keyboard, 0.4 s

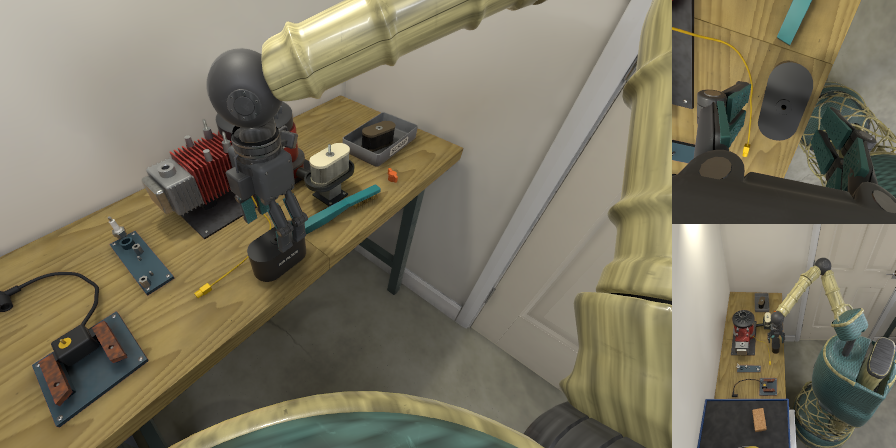R -105 402 385, 0 100 0, 72 0 -69, 82. Base. Camera 502, 0 72 69, 100 0 0

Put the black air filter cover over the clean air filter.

> f9 s1
